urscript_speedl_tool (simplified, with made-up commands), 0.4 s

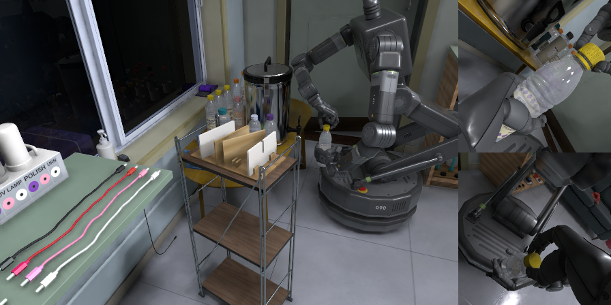R 439 729 1446, 0 100 0, 99 0 -11, 24, tips 12 26 124, 24 62 125, 7 66 125, -10 43 55, -22 42 51. L 456 858 1479, 46 0 89, 89 1 -46, 27, tips 17 -22 125, 24 -73 127, 4 -55 118, -14 -58 119, -29 -93 108. Base. Camera 1278, -3 51 86, 100 6 0

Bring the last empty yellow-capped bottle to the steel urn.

right: speedl(in_tool([0.000, 0.000, 0.000, 0.01, 0.00, 1.45]), a=5)
right: rq_move(173)
right: set_thumb([-0.001, -0.024, 0.002])
right: set_index([0.001, 0.018, 0.001])
right: set_middle([0.001, 0.020, 0.003])
right: set_ring([0.000, 0.000, 0.000])
right: set_little([0.000, 0.000, 0.000])
left: speedl(in_tool([0.000, -0.022, -0.001, 0.56, 0.01, 0.01]), a=5)
left: rq_move(225)
left: set_thumb([0.000, 0.000, 0.000])
left: set_index([0.000, 0.000, 0.000])
left: set_middle([0.000, 0.000, 0.000])
left: set_ring([0.000, 0.000, 0.000])
left: set_little([0.000, 0.000, 0.000])
set_base([0.000, 0.000, 0.000])
